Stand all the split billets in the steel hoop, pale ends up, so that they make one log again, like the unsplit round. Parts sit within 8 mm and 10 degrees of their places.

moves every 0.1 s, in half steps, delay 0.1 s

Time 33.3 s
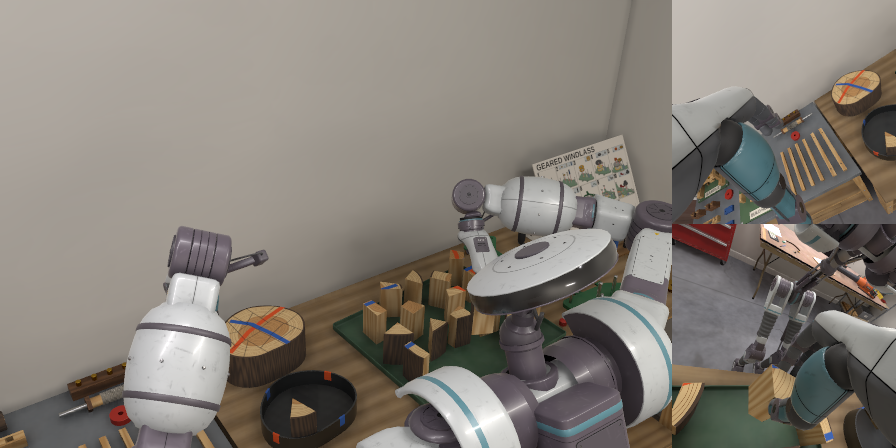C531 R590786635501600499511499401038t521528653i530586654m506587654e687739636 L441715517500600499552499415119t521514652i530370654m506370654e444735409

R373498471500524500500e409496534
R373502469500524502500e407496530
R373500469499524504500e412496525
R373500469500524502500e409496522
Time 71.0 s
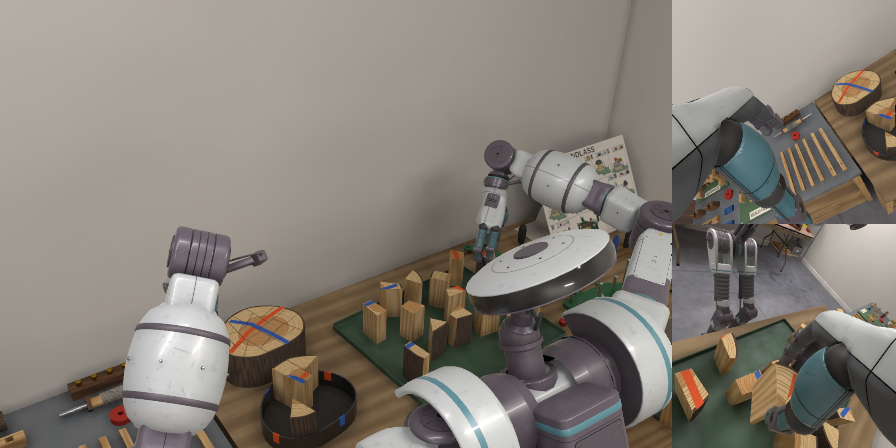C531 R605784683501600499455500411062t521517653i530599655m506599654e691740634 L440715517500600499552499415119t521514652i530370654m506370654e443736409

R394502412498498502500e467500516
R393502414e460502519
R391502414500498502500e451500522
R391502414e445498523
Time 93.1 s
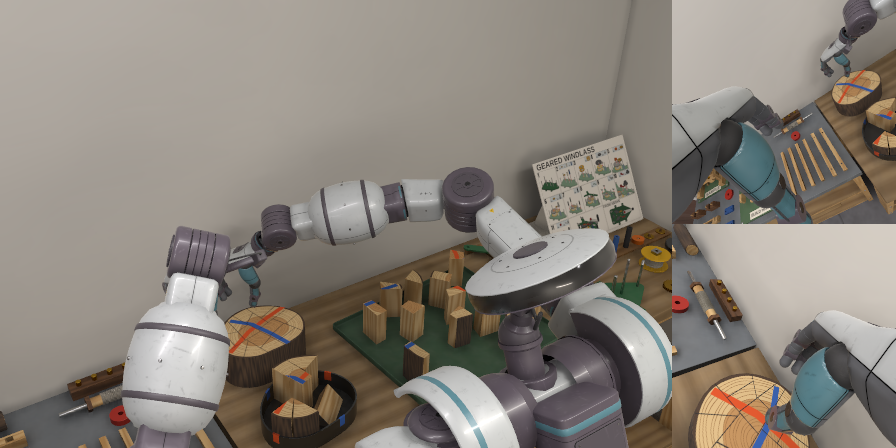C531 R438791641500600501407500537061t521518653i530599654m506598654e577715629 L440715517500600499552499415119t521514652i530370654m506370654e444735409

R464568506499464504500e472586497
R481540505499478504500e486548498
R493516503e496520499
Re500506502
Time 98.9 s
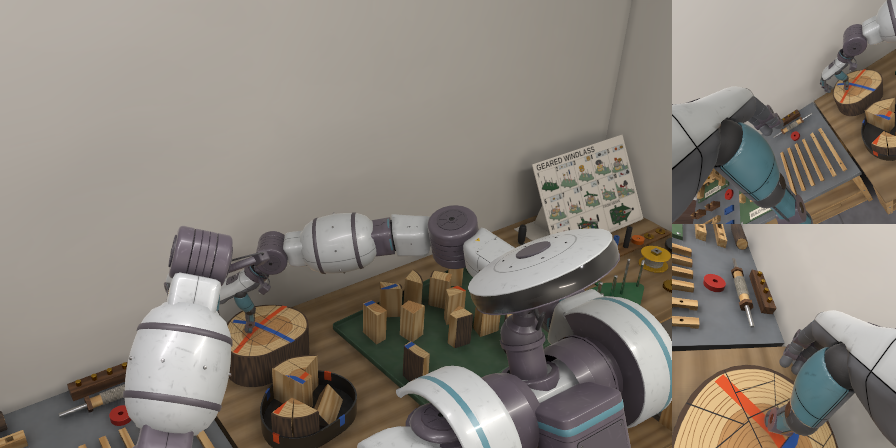C531 R433814642501600501401500513063t521515653i530599654m506598654e569739628 L441715517500600499552499415119t521514652i530370654m506370654e444735408

R496526497501500506500t507509500
R499530496
R501532496501498506500t508510500
R501534496t508510500
R498534498t508510500
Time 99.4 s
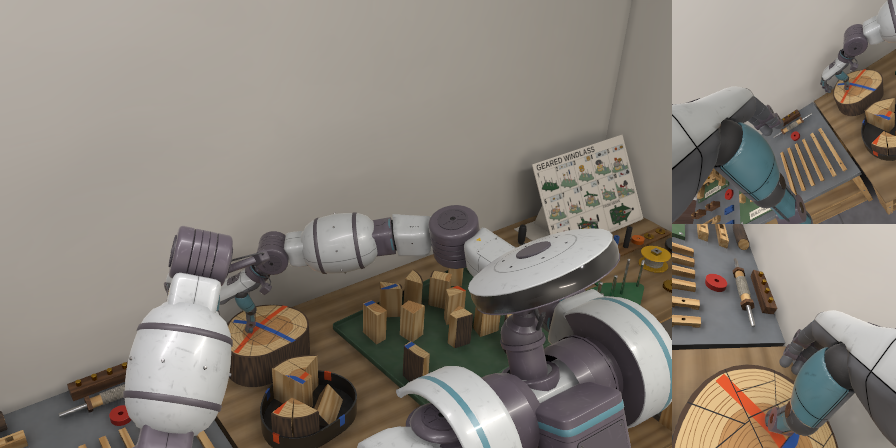C531 R434814642501600501401500512062t521516653i530599654m506598654e570739629 L441715516500600499552499415119t521514652i530370654m506370654e444735408

hold
hold
hold
hold
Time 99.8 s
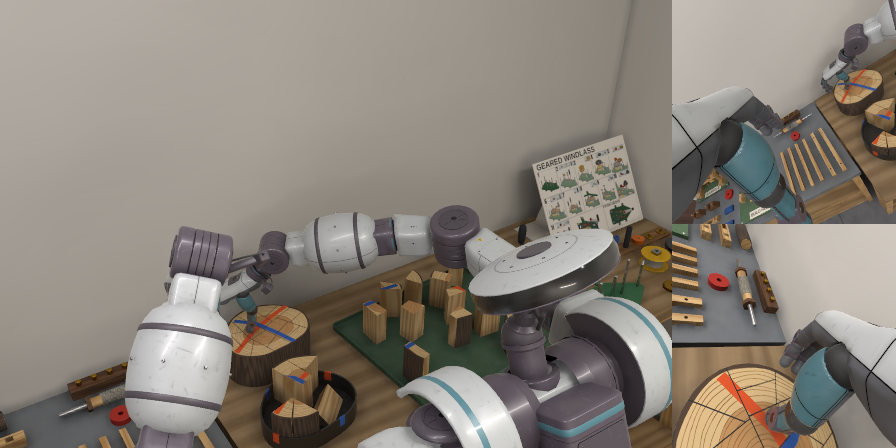C531 R435814642501600501401501511061t521517653i530599654m506598654e570739629 L441715516500600499552499415119t521514652i530370654m506370654e444735408

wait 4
Rt509511500
hold
hold
Rt509512500
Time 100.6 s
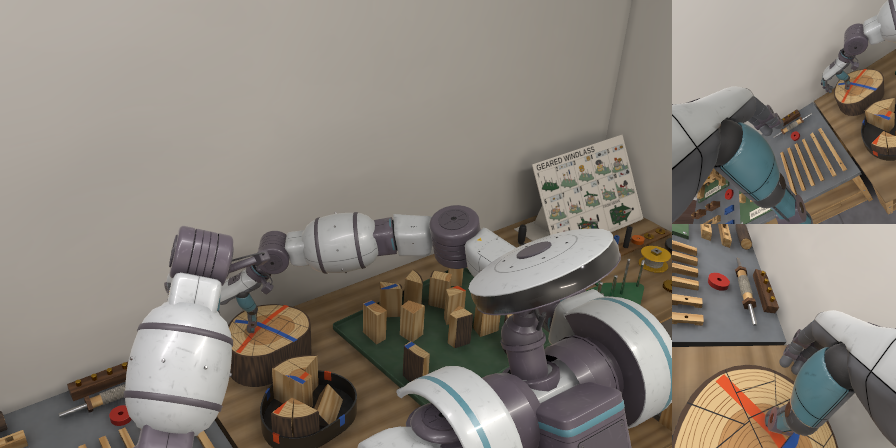C531 R435814642501600501401501511063t521515653i530599654m506598654e570739629 L441715516500600499552499415119t521514652i530370654m506370654e444735408

hold
Rt509513499
hold
Rt510514499
Rt510515499
hold
Rt509516499
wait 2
Rt509516499
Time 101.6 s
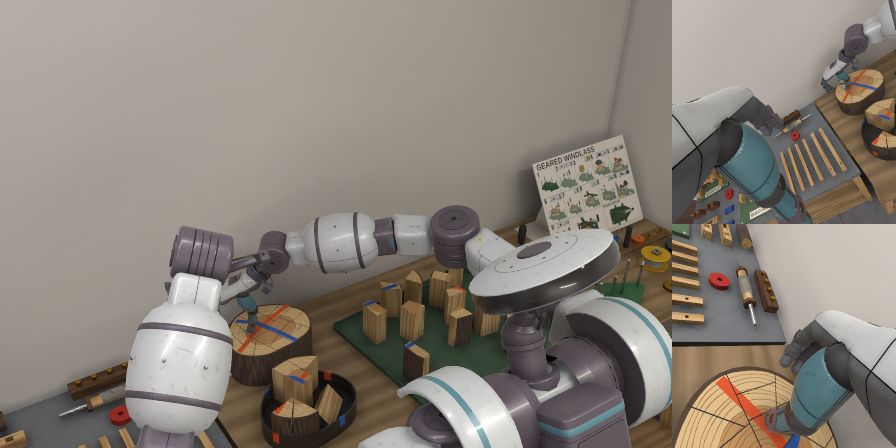C531 R435814642501600501401501511062t521516653i530599654m506598654e570739629 L441715516500600499552499415119t521514652i530370654m506370654e444735408

hold
Rt509517499
hold
hold
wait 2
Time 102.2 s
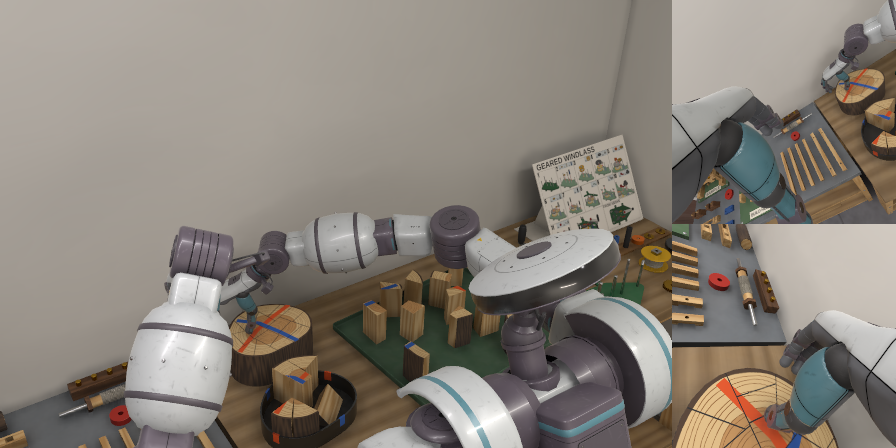C531 R435814642501600501401501511058t523520653i530599654m506598654e570739629 L441715516500600499552499415119t521514652i530370654m506370654e444735408

Rt506513500
Rt506512500
hold
R492526499t505511499
R492502499t505510499
R492476499
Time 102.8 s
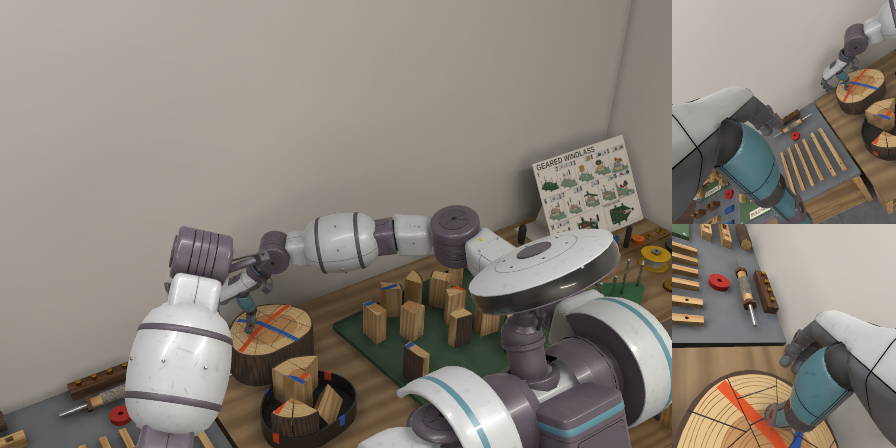C531 R435814642501600501401501511056t524522653i530599654m506598654e570739629 L441715516500600499552499415119t521514652i530370654m506370654e444735408

R494448501t501504500e515466507
R500438500t495492500e511464504
R504462499t494489500e508478501
Rt495489500
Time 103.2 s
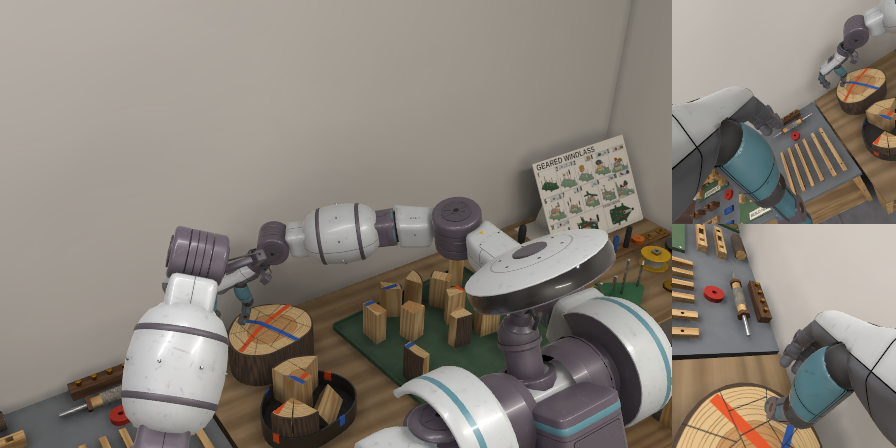C531 R433805642498600501401498512052t525526653i530599654m506598654e572734630 L440715517500600499552499415119t521514652i530370654m506370654e444735409

hold
hold
hold
hold
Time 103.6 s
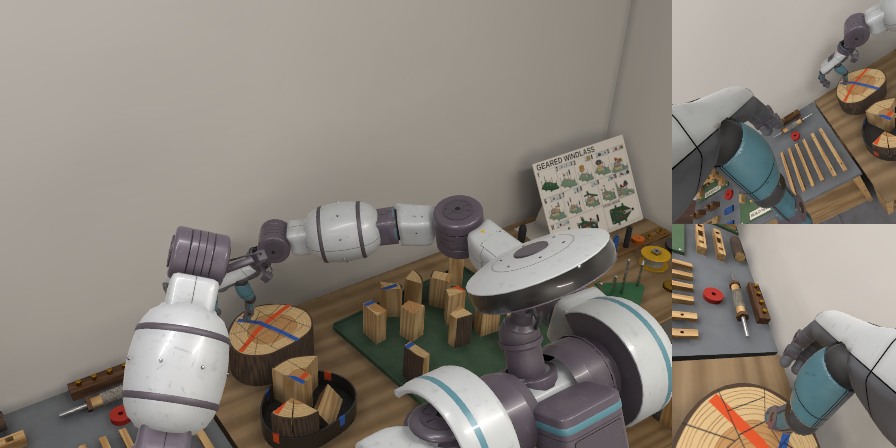C531 R434804642498600501401498512060t522518653i530599654m506598654e573733630 L440715517500600499552499415119t521514652i530370654m506370654e444735408

R503502496
hold
hold
hold
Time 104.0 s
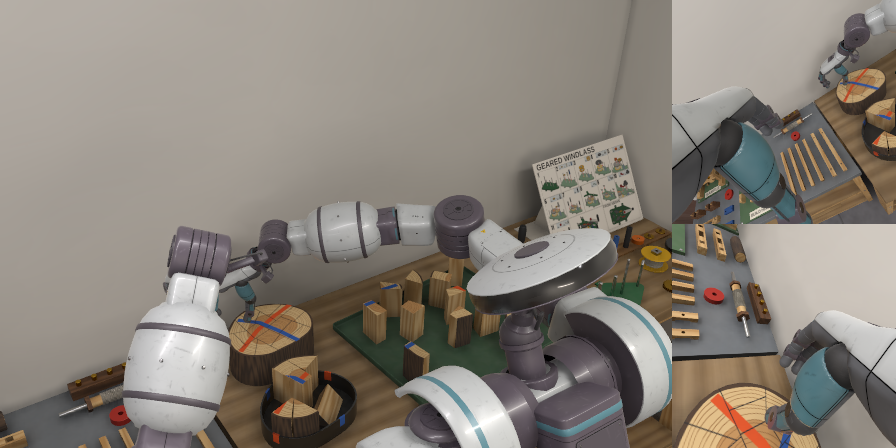C531 R434804642498600501401498512060t522518653i530599654m506598654e573733630 L441715517500600499552499415119t521514652i530370654m506370654e444735408

R514482488500484500500t499497500i500502500m500503500
R533462473500468500500t499494500i500506500m500506500
R556462457500456500500t500491500i500509500m500509500
R573482444500450498500t500489500i500511500m500511500e561512531
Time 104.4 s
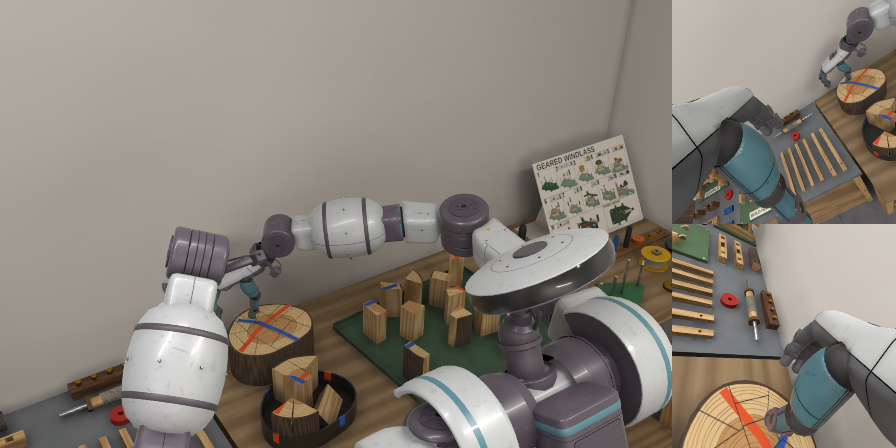C531 R438800638497600502400497498068t521514653i530602654m506602654e576733632 L440715517501600499552499415119t521514652i530370654m506370654e444735408

R580496439500448498500t500488500i500511500m500511500e561518531
R578498437500448498500t500488500i500511500m500511500e558524527
R579502435498448498500t500489500i500511500m500511500e549530523
R579500435498448498500t500489500i500510500m500511500e546526518
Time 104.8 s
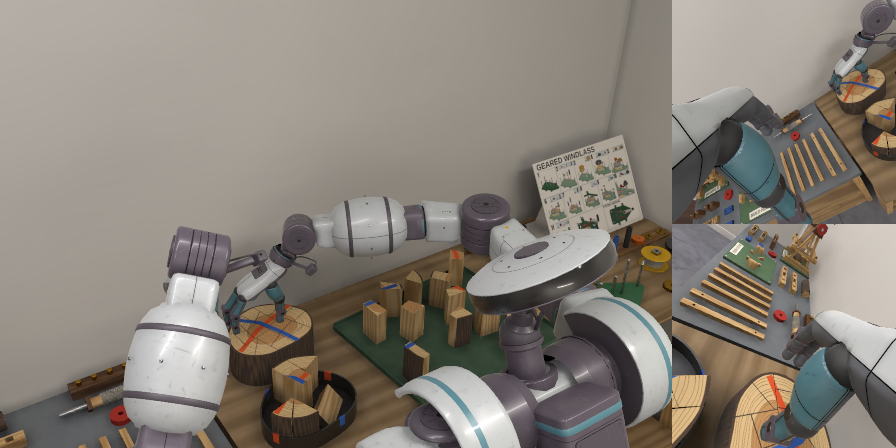C531 R452798627497600502406498466092t521502653i530614655m506614654e589737639 L441715517500600499552499415119t521514652i530370654m506370654e444735408

R580502437499448496500t500491500i500508500m500510500e538526515
R580498437499448496500i500505500e532522512
R581502435499446496500e531522510
R580500437498446498500i500501500e527520507
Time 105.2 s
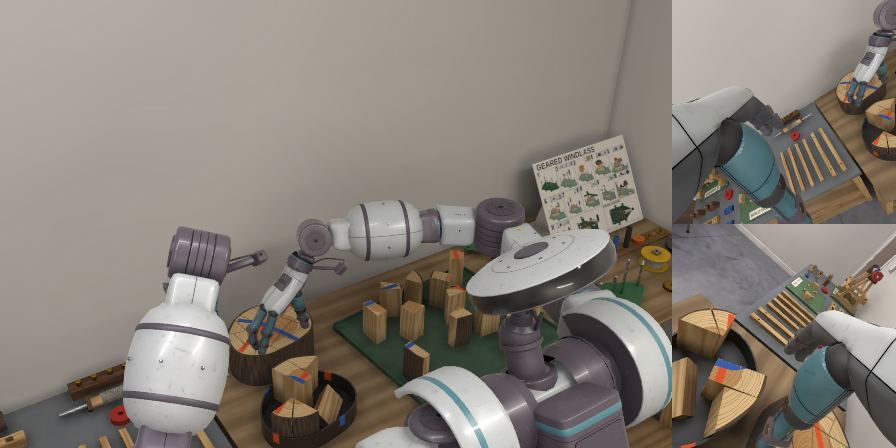C531 R471798612498600502428500431117t521490653i530627654m506627654e598741642 L440715517500600499552499415119t521514652i530370654m506370654e444735409

R580502437498448498500e523518506
R578510437499448496500e517520505
R571532442499448496500e506528501
R557552453499448496500e494536497
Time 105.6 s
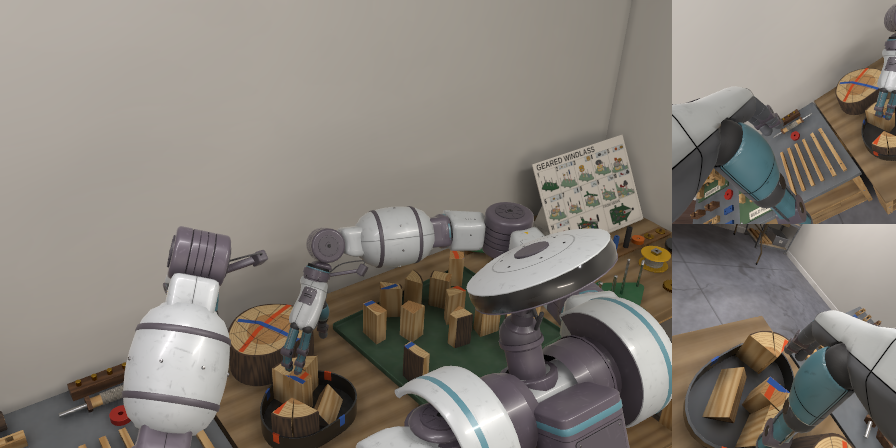C531 R487800599498600502458501409118t521489653i530627654m506627654e604745644 L441715517500600499552499415119t521514652i530370654m506370654e444735408

R536572470499452496500e479544492
R515582484499458496500e468550488
R503588496500474498500e474548487
R498590498e486546489
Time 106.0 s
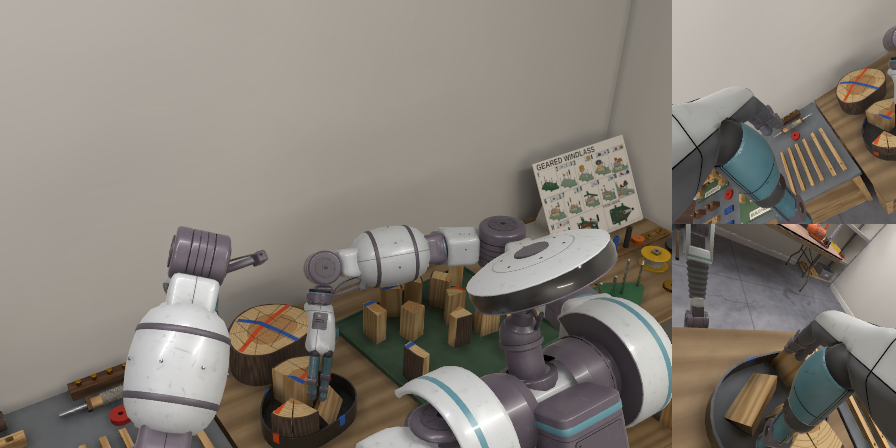C531 R493814594499600501489500401118t521489653i530627654m506627654e602754643 L440715517500600499552499415119t521514652i530370654m506370654e444735408

R500582500e495540493
R502566498e497534495
R502534500500500500500
R500512500
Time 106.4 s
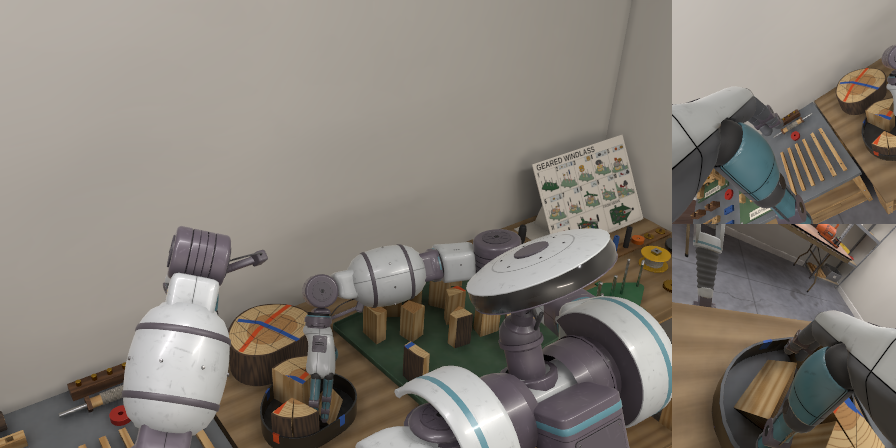C531 R493829594499600501491501400118t521489653i530627654m506627654e600762641 L440715517500600499552499415119t521514652i530370654m506370654e444735408

hold
hold
hold
hold
R511502494503510515500
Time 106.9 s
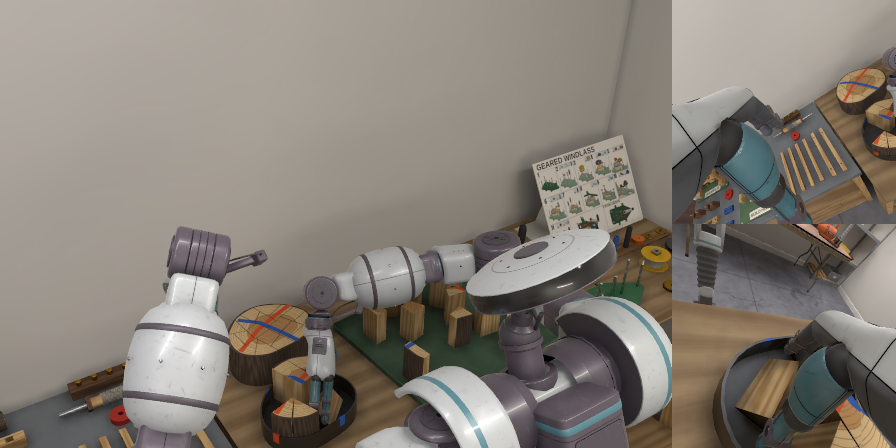C531 R493830594499600501491501400118t521489653i530627654m506627654e600763641 L440715517500600499552499415119t521514652i530370654m506370654e444735408

R520504489507520530500
R524510490506524536500
R518514493504520533500
R505526497500512520500e548522503
